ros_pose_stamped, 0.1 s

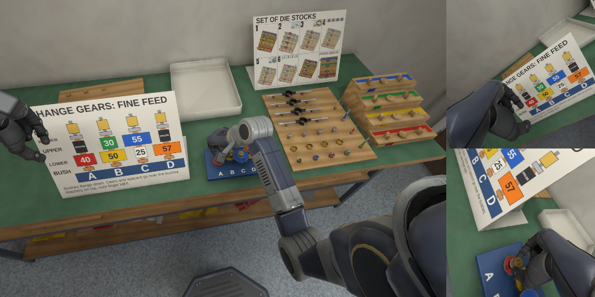R 507 -104 62, -1 0 -100, 82 57 -1, 7, tips 15 31 124, 16 61 125, 7 45 63, -10 43 56, -22 41 51. L 422 259 348, 0 0 -100, -100 0 0, 14, tips 15 -27 124, 15 -67 126, 7 -44 74, -10 -40 66, -21 -39 59. Base. Head -14 54. Camera 103 -16 683, 56 -14 -81, -25 -97 0
right_pose: {position: {x: 0.5074, y: -0.1039, z: 0.0616}, orientation: {x: -0.463, y: -0.887, z: 0.003, w: 0.004}}
right_gripper: {position: 0.0067}
right_thumb: {thumb_x: 0.0149, thumb_y: 0.0310, thumb_z: 0.1237}
right_index: {index_x: 0.0163, index_y: 0.0607, index_z: 0.1254}
right_middle: {middle_x: 0.0067, middle_y: 0.0449, middle_z: 0.0628}
right_ring: {ring_x: -0.0102, ring_y: 0.0427, ring_z: 0.0559}
right_little: {little_x: -0.0218, little_y: 0.0413, little_z: 0.0511}
left_pose: {position: {x: 0.4223, y: 0.2588, z: 0.3476}, orientation: {x: -0.708, y: 0.706, z: 0.002, w: 0.001}}
left_gripper: {position: 0.0138}
left_thumb: {thumb_x: 0.0152, thumb_y: -0.0267, thumb_z: 0.1244}
left_index: {index_x: 0.0152, index_y: -0.0674, index_z: 0.1255}
left_middle: {middle_x: 0.0065, middle_y: -0.0437, middle_z: 0.0738}
left_ring: {ring_x: -0.0098, ring_y: -0.0400, ring_z: 0.0660}
left_little: {little_x: -0.0210, little_y: -0.0385, little_z: 0.0595}
base: {forward: 0.0000, left: 0.0000, turn_left: 0.000}
head: {pan: -0.249, tilt: 0.950}

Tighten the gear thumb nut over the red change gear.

right_pose: {position: {x: 0.5074, y: -0.1032, z: 0.0609}, orientation: {x: -0.643, y: -0.765, z: 0.003, w: 0.004}}
right_gripper: {position: 0.0000}
right_thumb: {thumb_x: 0.0166, thumb_y: 0.0414, thumb_z: 0.1207}
right_index: {index_x: 0.0179, index_y: 0.0491, index_z: 0.1218}
right_middle: {middle_x: 0.0067, middle_y: 0.0448, middle_z: 0.0624}
right_ring: {ring_x: -0.0104, ring_y: 0.0427, ring_z: 0.0558}
right_little: {little_x: -0.0214, little_y: 0.0413, little_z: 0.0510}
left_pose: {position: {x: 0.4225, y: 0.2585, z: 0.3477}, orientation: {x: -0.708, y: 0.706, z: 0.002, w: 0.002}}
left_gripper: {position: 0.0135}
left_thumb: {thumb_x: 0.0151, thumb_y: -0.0268, thumb_z: 0.1244}
left_index: {index_x: 0.0151, index_y: -0.0668, index_z: 0.1255}
left_middle: {middle_x: 0.0064, middle_y: -0.0430, middle_z: 0.0738}
left_ring: {ring_x: -0.0099, ring_y: -0.0404, ring_z: 0.0658}
left_little: {little_x: -0.0214, little_y: -0.0390, little_z: 0.0587}
